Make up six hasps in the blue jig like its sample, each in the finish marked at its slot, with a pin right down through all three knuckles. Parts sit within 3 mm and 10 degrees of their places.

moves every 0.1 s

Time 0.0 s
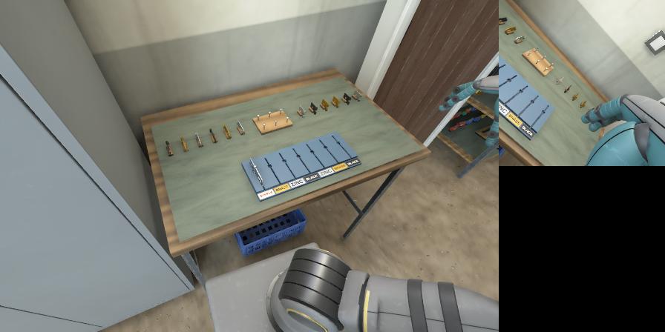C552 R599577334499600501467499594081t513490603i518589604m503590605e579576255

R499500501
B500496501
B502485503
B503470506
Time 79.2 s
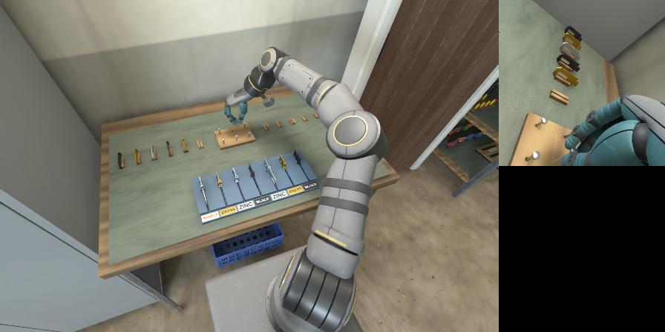C552 R489630398500600500401500511002t513532605i520548605m505547605e547580326

R538495438500480501500
R539498437499479500500
R539500437499479500500
R538500439499479500500
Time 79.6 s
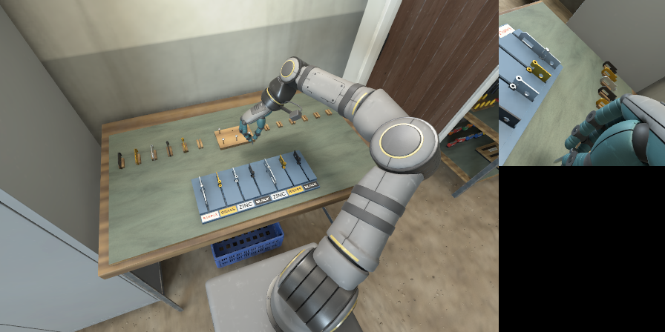C552 R503629376500600501401500486002t513532605i520548605m505547605e560573314

R536500442499481500500
R529500452499484500500
R522500464499488500500e517498476
R513500479
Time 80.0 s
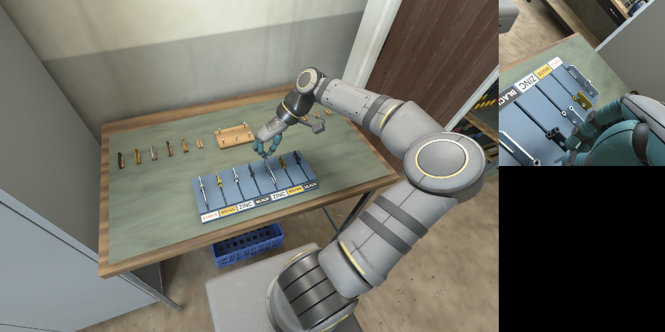C552 R512629361500600500405500470002t513532605i520548605m505547605e568570302

hold
hold
hold
hold
R503505502498500503500
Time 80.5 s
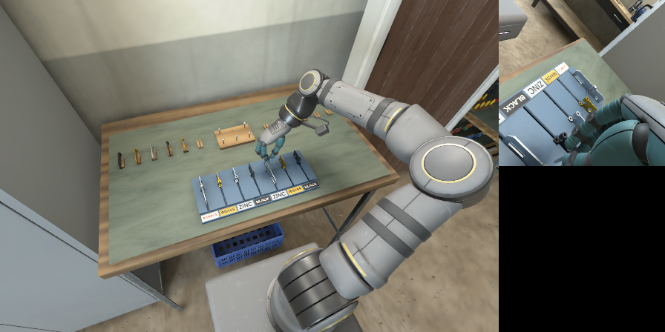C552 R513629359500600500405500468002t513532605i520548605m505547605e569570301

R505510503496500506500
R504512503
R501511502
R498508501
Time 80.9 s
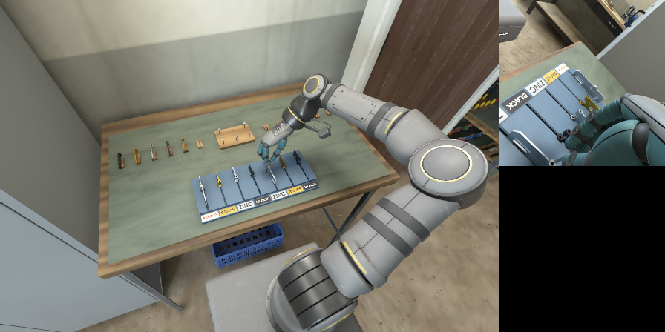C552 R514632360495600497405494468002t513532605i520548605m505547605e571574302

R497507501
R498507501
R500508500
R500510500
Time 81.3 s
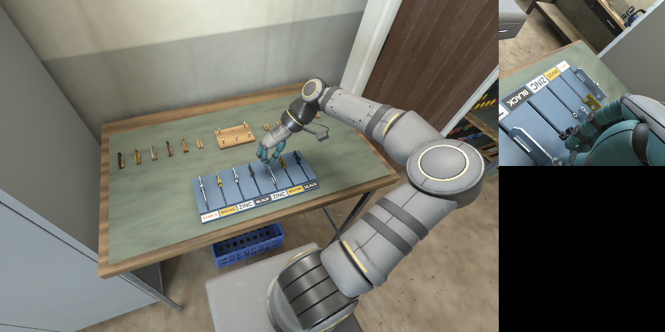C552 R513635360495600496405494468002t513532605i520548605m505547605e571575303

R501512500
R500513500
R500514500
R500510500
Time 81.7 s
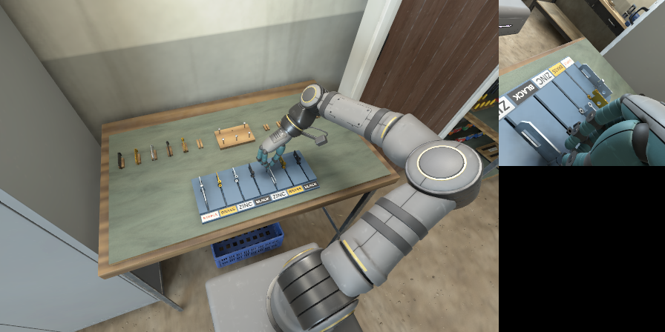C552 R513639360495600496405494468002t513532605i520548605m505547605e572576304

hold
hold
hold
hold
hold
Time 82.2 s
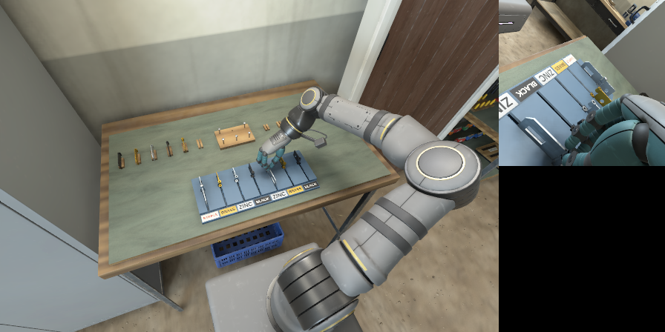C552 R513640360495600497405494468002t513532605i520547605m505547605e572577304

Rt500501500i500499500
R500499501t500501500i500499500m500499500
R500498501t500499500i500501500m500501500
R499496501t500498500i500502500m500502500
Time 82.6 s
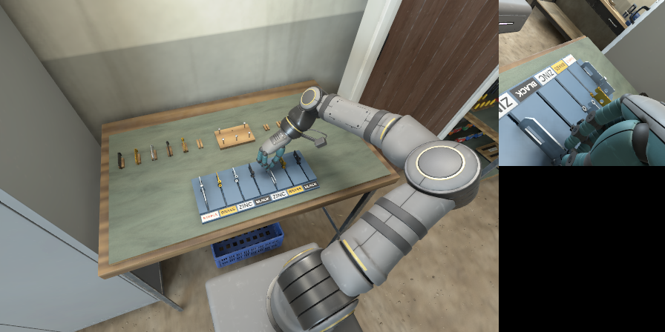C552 R513640360495600496405494468003t513532605i520548605m505547605e572577304

R496491501t500497500i500503500m500503500
R491486504501500501500t500497500i500503500m500503500
R476488510503500501500t500492500i500507500m500507500
R460493516505500502500i500505500
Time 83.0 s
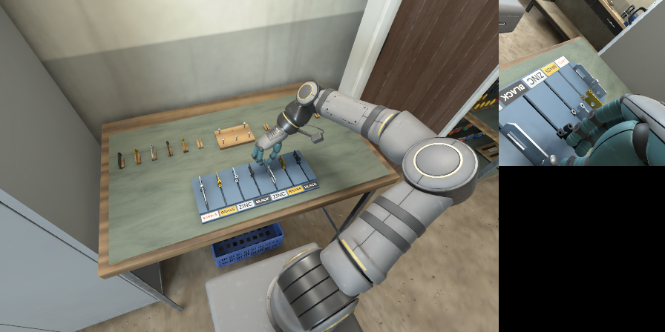C552 R509636362494600498405494468014t513526605i520553605m505553605e571576305

R445499521506500502500
R437502524507500503500
R434504525507501503500
R432504526508501504500
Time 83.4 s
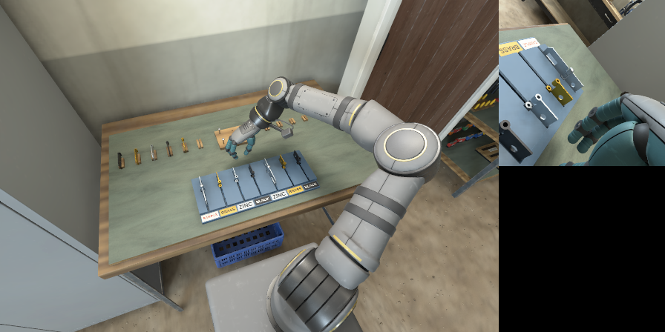C552 R492637369492600504406494467020t513523605i520555605m505556605e563577314

R432504526508501503500
R431504526509500503500
R431505525509500503500
R432505525509501504500
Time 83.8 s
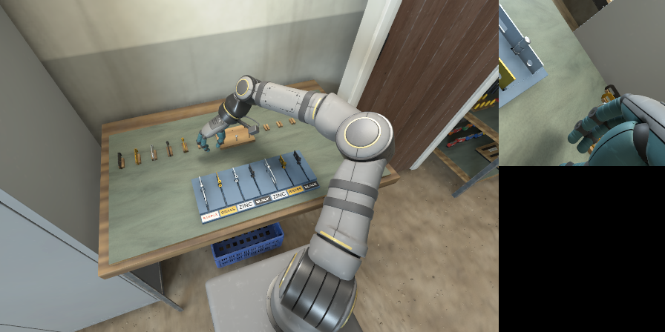C552 R471638377489599513406494467020t513523605i520555605m505556605e550580325

R434505525508501504500
R439505523508501503500
R449504519506501502500
R463503514505500502500
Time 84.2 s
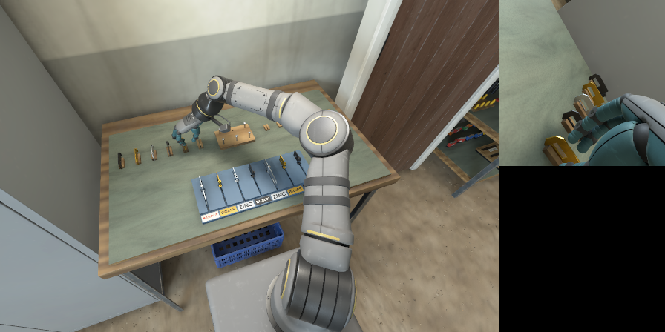C552 R449640386486597521406493467020t513523605i520555605m505556605e536584331

R478501509
R490500505502500501500
hold
R499500500
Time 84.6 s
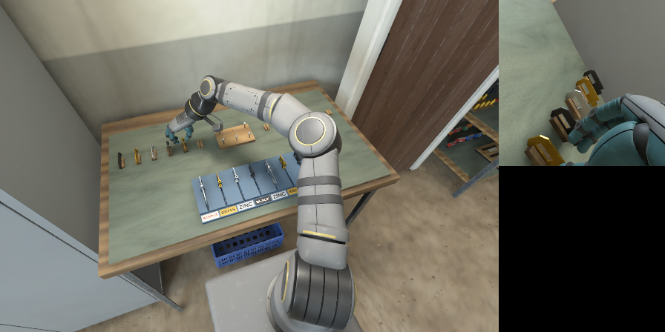C552 R445640387485596523406493467020t513523605i520555605m505556605e531586333

hold
hold
R501505500t500507500i500495500m500495500
R501509499
R501513499t500507500i500495500m500495500
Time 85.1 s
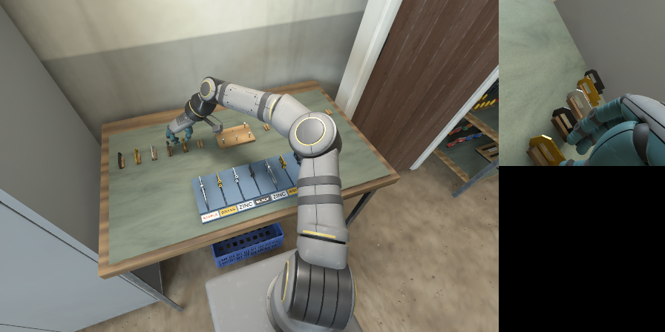C552 R445641387485596523406493467016t513525605i520553605m505554605e531586333

R500512499t500507500i500494500m500494500
R500509500t500506500i500495500m500495500
Rt500506500i500494500m500494500
Rt500502499i500494499m500494499
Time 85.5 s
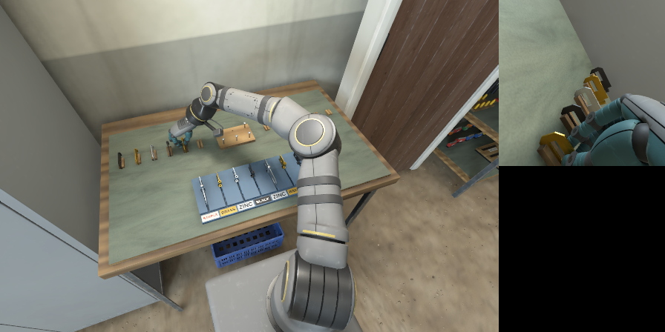C552 R445644387485596523406493467003t513532605i520547606m505547606e531588333

Rt500505498i499498499m500499499
Rt501509496i499498498m500498498
R501498500t501514495i498497498m499497497
R501491500
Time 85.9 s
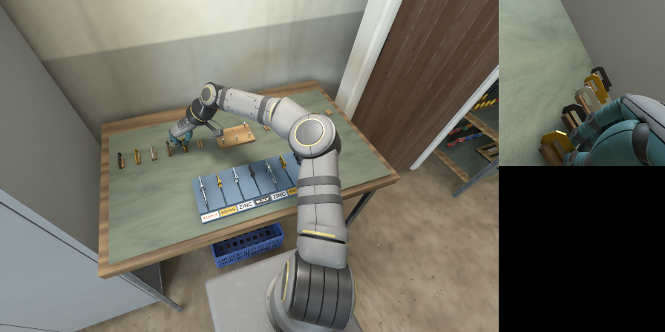C552 R445645387485596523406493467000t513534604i520545605m506545605e531588333

R502482499t501511496
R510470496
R523465491e523480488
R540471484i499495498e540478482
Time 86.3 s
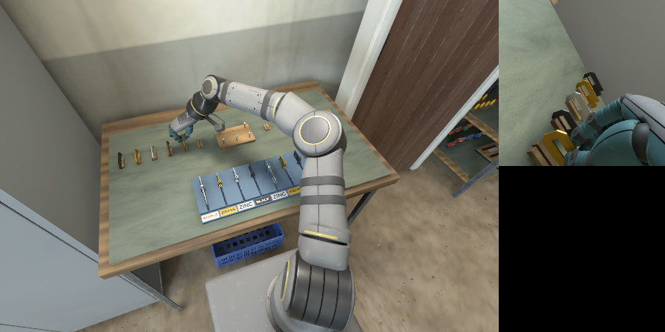C552 R448637386485596524406493467000t512535604i520545605m505546604e534584331

R555483479
R564492475
R568497473
R569499472
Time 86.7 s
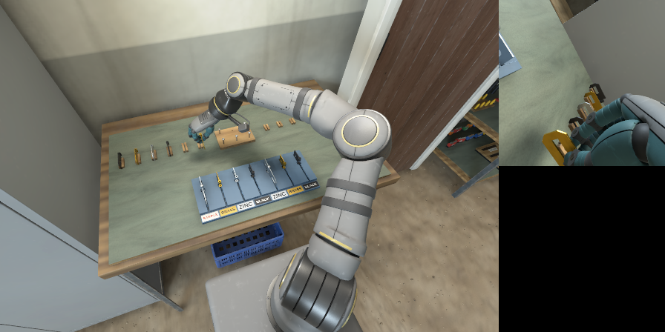C552 R466633379485596524406493467000t512535604i520545605m505546604e551577323

R570500472
R570500473
R570500473
R569500472
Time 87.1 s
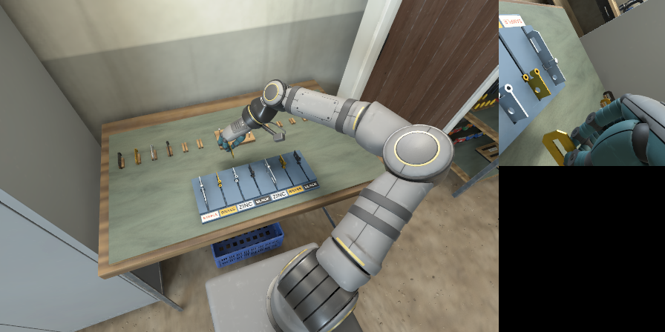C552 R488633370485596524406493467000t512535604i520545605m505546604e566575309

R569500473
R569500473
R569500473
R567501474
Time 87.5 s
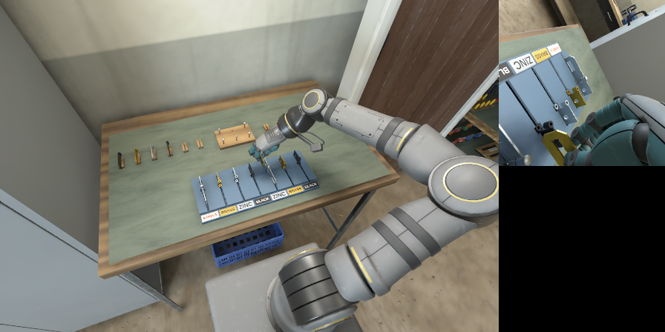C552 R510633361485596524406493467000t512535604i520545605m505546604e577575294

R562503476500500500500
R546509482
R530514488
R515513494
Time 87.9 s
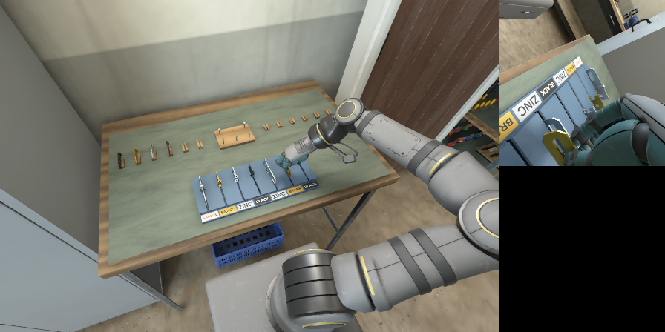C552 R526635355484596524406493468000t512535604i520545605m505546604e582578282

hold
hold
Rt500509497
hold
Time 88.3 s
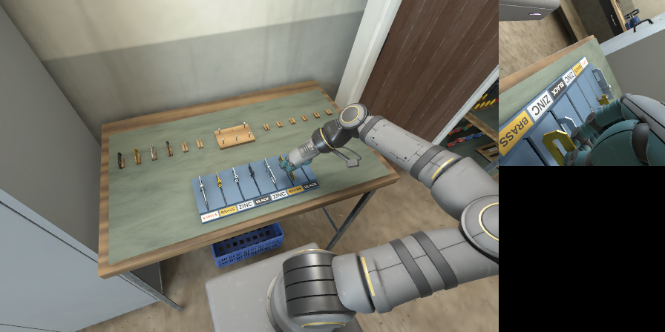C552 R528637354485596524406493467000t512535604i520545605m505546604e582579281

hold
hold
hold
R499500502
hold
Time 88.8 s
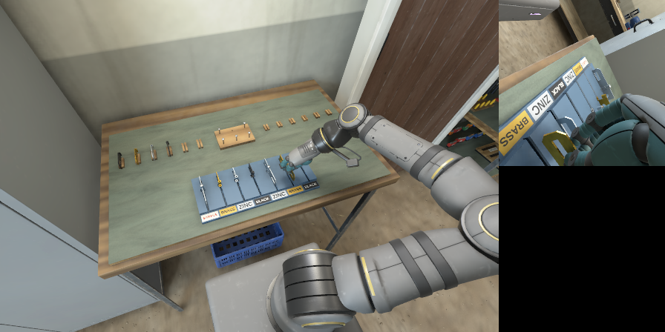C552 R528637354485596524406493467000t512535604i520545605m505546604e582578281

hold
hold
hold
R501504500497500501500
R502508501495501502500
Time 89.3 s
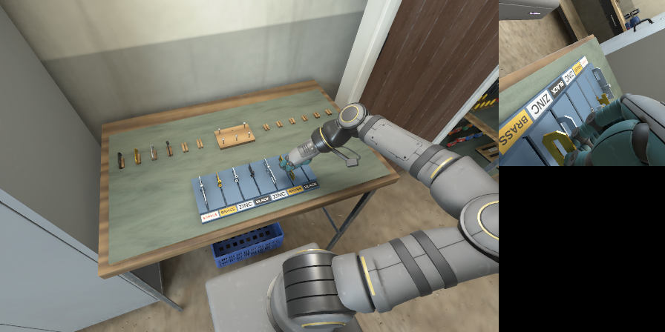C552 R528637354484596523406493467000t512535604i520545605m505546604e582579282

R502511501
R501511501
R500510500
R500509500
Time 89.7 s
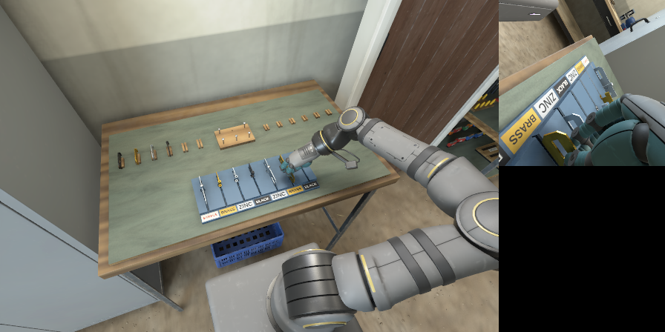C552 R528641354483597520406490469000t512535604i520545605m505546604e583580283

R500508500
R500506501
hold
R499501502
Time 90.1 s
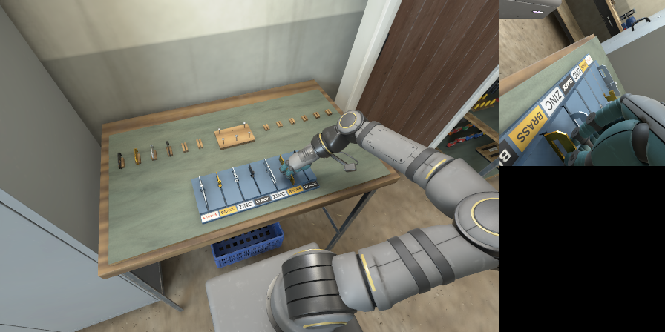C552 R528643354483597520406490469000t512535604i520545605m505545604e583581284

R499501503
R498501504
R498500505
R498500506
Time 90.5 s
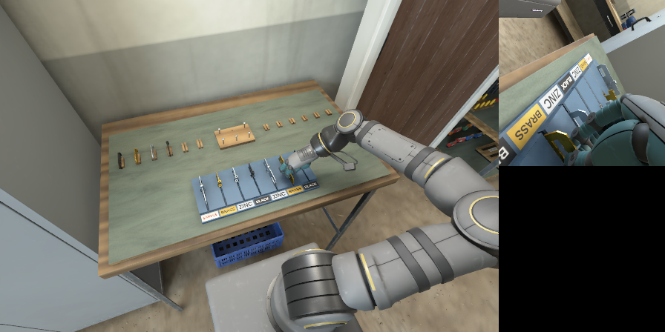C552 R528643355483597520406490469000t512535604i519545605m505545604e583581285

R497500508
R497500508
hold
hold
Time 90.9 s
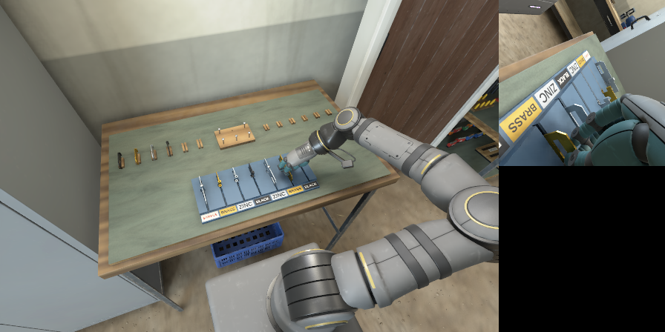C552 R527643357483597520406490469000t512535604i519545605m505545604e583582287

R499500502
hold
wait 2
R500500501t500505498i500498499m500498499
R500499501t500501500i500499500m500499500
